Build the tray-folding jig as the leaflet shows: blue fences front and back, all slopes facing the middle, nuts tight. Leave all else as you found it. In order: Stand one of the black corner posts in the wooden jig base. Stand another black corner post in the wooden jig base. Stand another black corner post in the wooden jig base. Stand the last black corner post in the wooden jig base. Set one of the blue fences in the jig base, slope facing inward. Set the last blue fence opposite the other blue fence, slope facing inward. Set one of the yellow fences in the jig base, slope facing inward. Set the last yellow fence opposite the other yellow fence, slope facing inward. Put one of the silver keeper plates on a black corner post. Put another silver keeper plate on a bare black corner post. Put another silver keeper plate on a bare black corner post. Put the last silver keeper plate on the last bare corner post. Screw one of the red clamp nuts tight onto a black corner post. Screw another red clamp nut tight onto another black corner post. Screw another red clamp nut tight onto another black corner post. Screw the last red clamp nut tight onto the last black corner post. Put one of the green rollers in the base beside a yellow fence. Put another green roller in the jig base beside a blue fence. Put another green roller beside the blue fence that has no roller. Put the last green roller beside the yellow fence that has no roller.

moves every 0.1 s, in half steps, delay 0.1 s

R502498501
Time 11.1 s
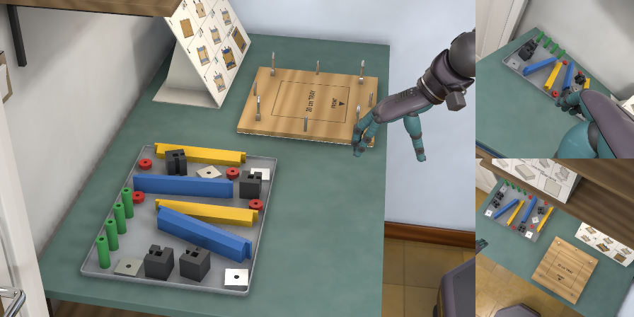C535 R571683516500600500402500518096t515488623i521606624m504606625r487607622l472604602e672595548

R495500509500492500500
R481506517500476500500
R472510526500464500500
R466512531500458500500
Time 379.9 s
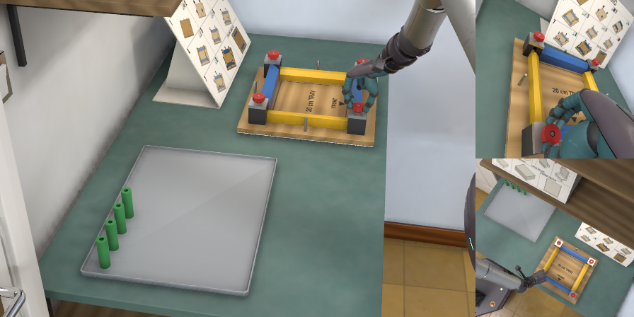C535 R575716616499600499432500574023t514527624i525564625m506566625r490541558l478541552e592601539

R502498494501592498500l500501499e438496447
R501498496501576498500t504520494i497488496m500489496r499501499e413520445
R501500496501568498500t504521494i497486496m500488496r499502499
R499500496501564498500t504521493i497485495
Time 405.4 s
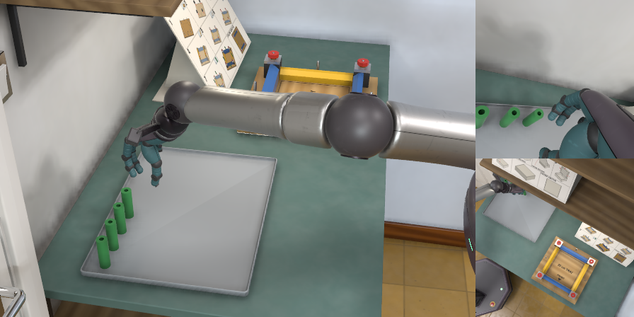C535 R453707532500600500426500567040t515519625i524574626m506574625r490541566l479539560e545636465

R444528461499464502500
R460544474499474502500
R479538486
R491520495
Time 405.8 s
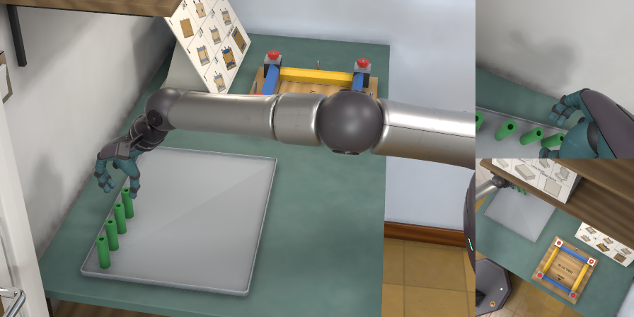C535 R441711523501600500411500545040t515519625i524574626m506574625r490541566l479539560e543640472

R499506497
hold
hold
hold
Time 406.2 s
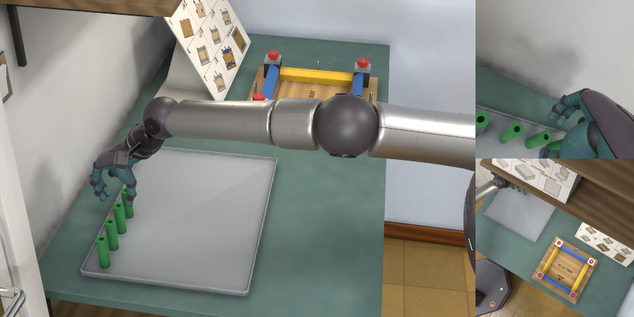C535 R439714522500600500410500543040t515519625i524574626m506574625r490541566l479539560e542642473

hold
hold
R505498504
hold
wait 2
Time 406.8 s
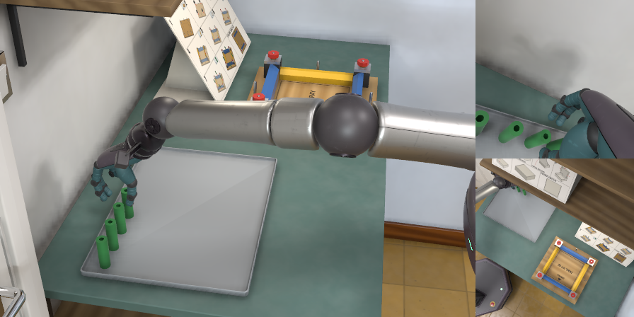C535 R439714523500600500410500543040t515519625i524574626m506574625r490541566l479539560e542641473

Rt500504500i500497500m500497500
Rt501508499i499496500r500500499
Rt500503500i500497500
Rt501509498i500495499m500496499l500500499
Rt500498500i501500500m500499500l500501500
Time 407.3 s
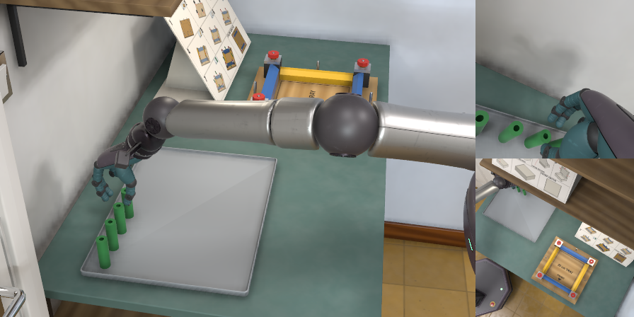C535 R439714523500600500410500543032t515524624i523571625m506571625r490541566l479539559e542641474

R503502503i500501500l500500501
R502508505r500500501l500500501
R501520504
R501530504
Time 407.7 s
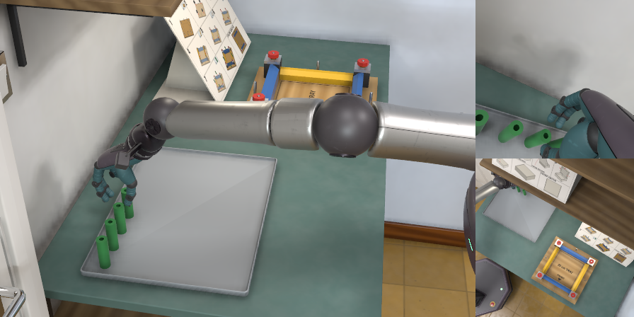C535 R439715523500600500410500543032t515523624i524571625m506570625r490541566l479539560e542642474

R501534503e493530502
R503532503
R504520501
hold
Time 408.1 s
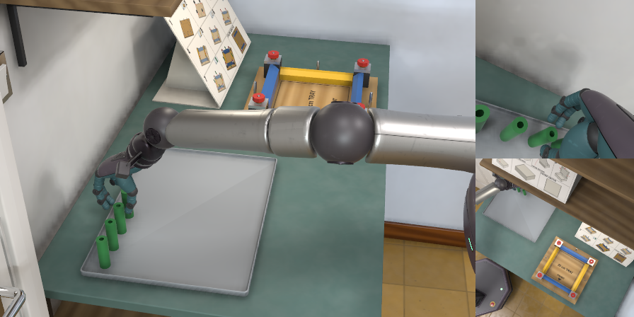C535 R439721523500600500410500543033t515523624i524571625m506570625r490541566l479539560e541645474

hold
hold
Rt500506500i500494500m500495500
Rt500512500i500488500m500489500
R502498501t500507500i500493500m500494500
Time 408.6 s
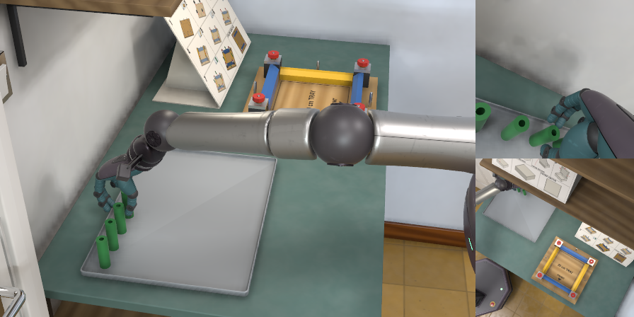C535 R439722523500600500410500543028t515525624i524568625m506568625r490541566l479539560e541646474

Rt500506499i500497499m500498499r500500499l500500499
Rt501513496i499495498m500495498r500500497l500500497
Rt502520493i498491497m500491496l501500497
R504494501t501515495m500492497r500500497
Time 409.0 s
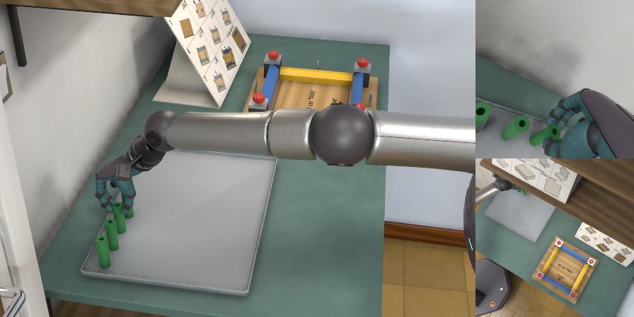C535 R439722523500600500410500543014t515533623i524562625m506563624r490541565l479539558e541646474

R504470501r500500497l501501497
R502438501
R504400501t501511497i499493498m500494498r500500497
R508382507r499500497l500500498
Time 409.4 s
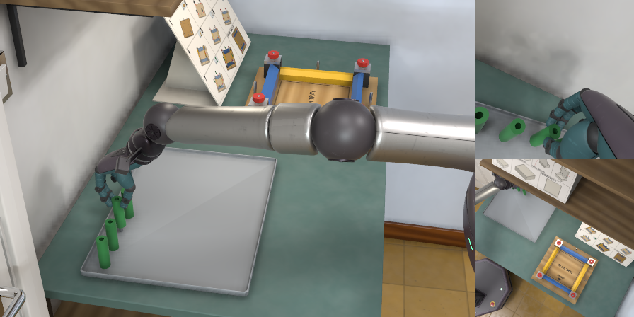C535 R439718523500600500410500543013t515534623i523562625m506562624r491541561l479540555e541644474

R538398532500498500500l500500498
R569430562500494500500i499494498r500501497l500500498e525422507
R596464584500492500500
R608486592500492500500r500501498l500501498
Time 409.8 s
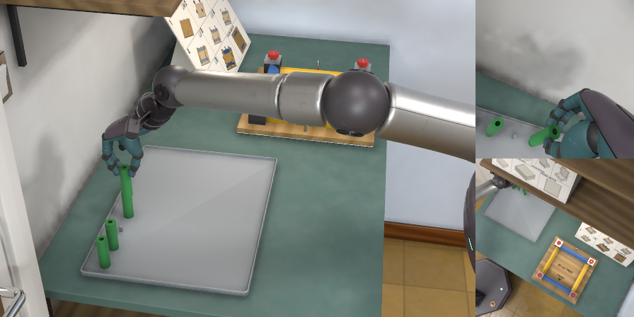C535 R444701527500600500409500542013t515533624i523562625m506562624r490541558l479540553e545632474

R611496596500492500500
R613500596500494500500
R611498596500492500500t502512496r500501499l500501499e534438560
R611498594500492500500
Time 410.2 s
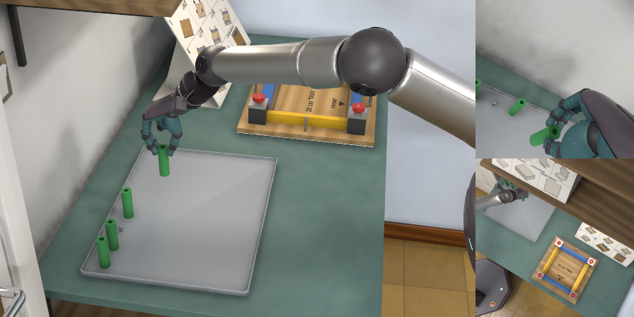C535 R464700545499600500407499538013t515533624i523562625m506562624r490541557l478541551e551618480

R611498594500492500500
R611498596500492500500
R611498596501492498500
R611498596501492498500e533474571
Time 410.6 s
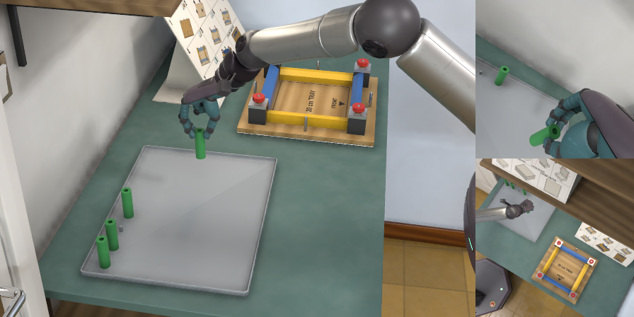C535 R482699562499600500406499533013t515534624i524562625m506562624r490542556l478542551e557608492

R611500596500492500500e531482568
R611500596498494499500
R611498596498494499500
R611498594500492500500
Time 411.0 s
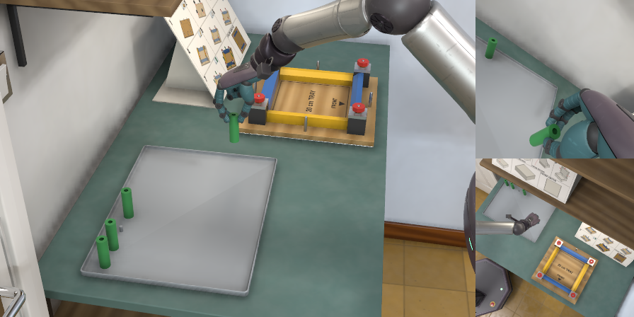C535 R501700578500600500404500529013t515534624i524562625m506562624r490542556l478542551e563604504

R611498594500492500500
R611498594500492500500e530508572
R611498596500492500500e528514573
R609500595500492500500e529518574
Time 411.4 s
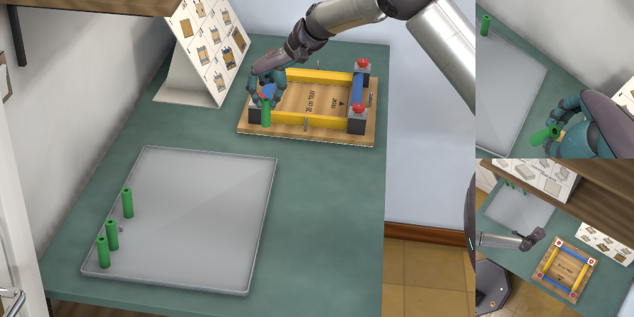C535 R519699594500600500403500525013t515534624i524562625m506562624r490542556l478542551e569603516

R610502593500494500500e533522577
R605506589500494500500e535526576
R588522571500494500500e528532567
R563534549
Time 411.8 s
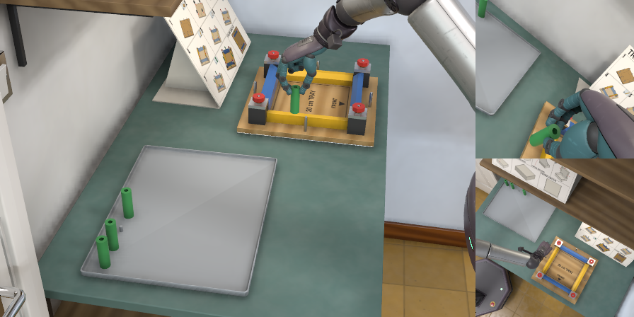C535 R537700610500600500402500521013t515534624i524562625m506562624r490542556l478542551e574607529

R535530527
hold
hold
hold
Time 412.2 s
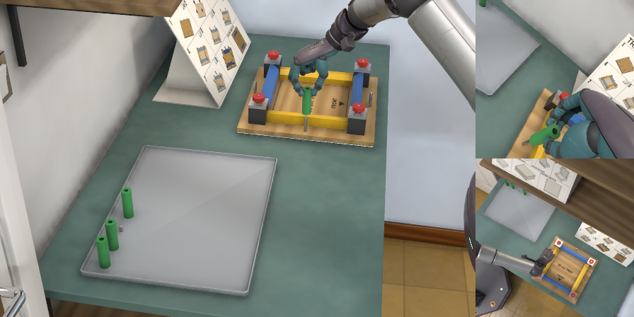C535 R543705615500600500402500520013t515534624i524562625m506562624r490542556l478542551e577611536

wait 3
R499498496
R500498494
hold
hold
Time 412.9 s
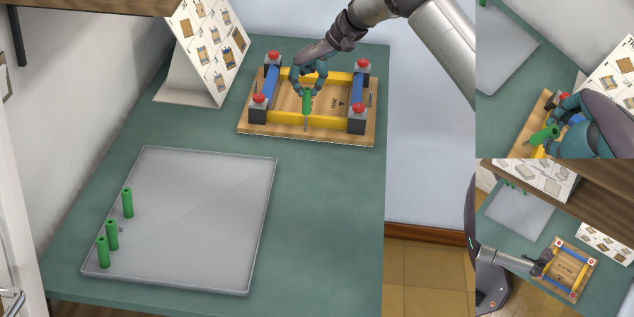C535 R543705615500600500402500520013t515534624i524562625m506562624r490542556l478542551e577611536

Rt501511497m499493497r499501500
hold
hold
R504498499501500503500
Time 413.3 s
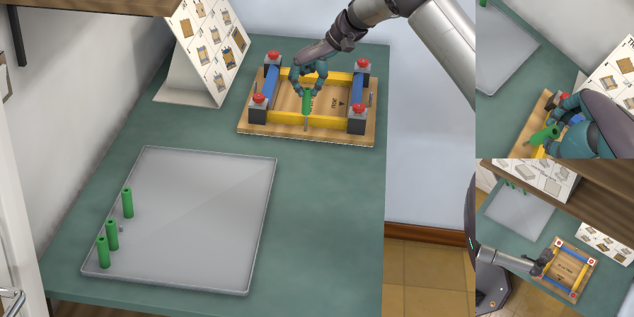C535 R543705615500600500402500520013t515533624i523562625m506561624r490543556l478542551e576611536

R505500498501500504500
R505504498
R503508497
R503514499
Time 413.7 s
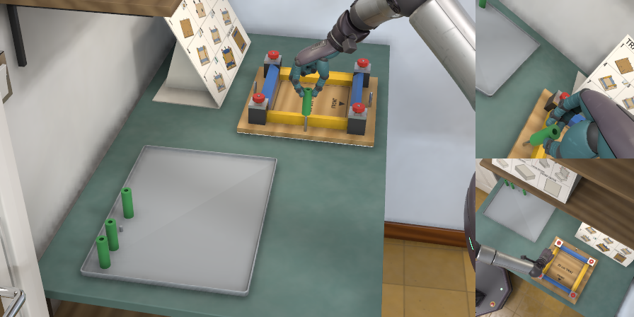C535 R543705615498600500402498520013t515533624i523562625m505561624r490543556l478542551e577611536

R503520499
R503530499
R501536498
R501540498
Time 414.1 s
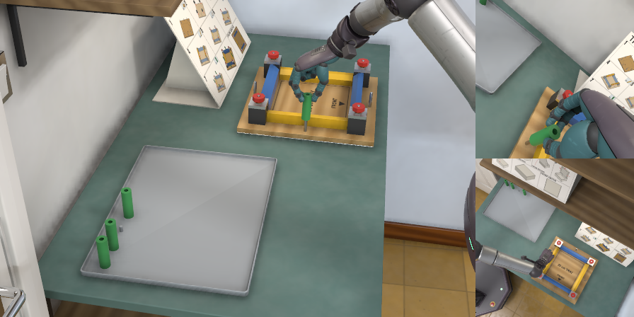C535 R543710615498600500402498520013t515533624i523562625m505561624r490543556l478542551e577612538

R501540498
R501536498
R503530497
R503518497
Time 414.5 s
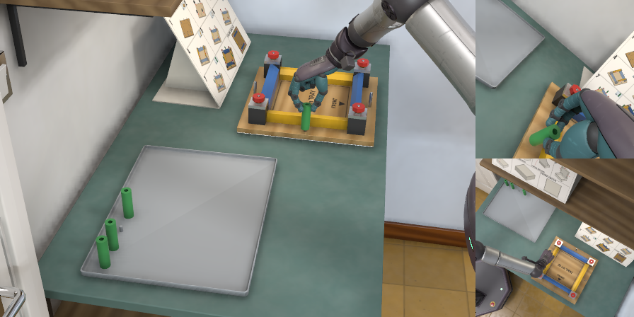C535 R543717615498600500402498520013t515533624i523562625m505561624r490543556l478542551e577615540

hold
R501500498
hold
hold
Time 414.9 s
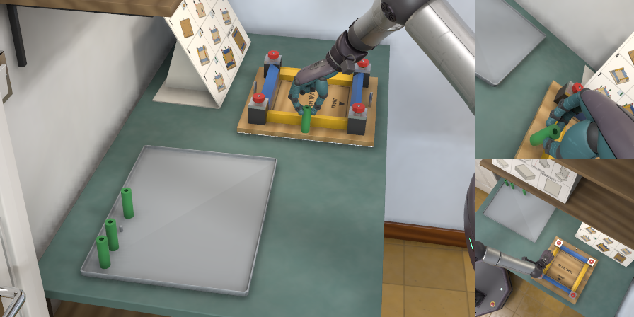C535 R543718615498600500402498520013t515533624i523562625m505561624r490543556l478542551e577616541

Rt500506498i500497499m500497499
Rt500499500i500499500m500499500
Rt500498500i500502500m500502500
Rt500496500i500505500m500504500
Rt500492500i500509500m500509500r500499502l500499501
Rt500492500i500508500m501509501r501497503l501498505
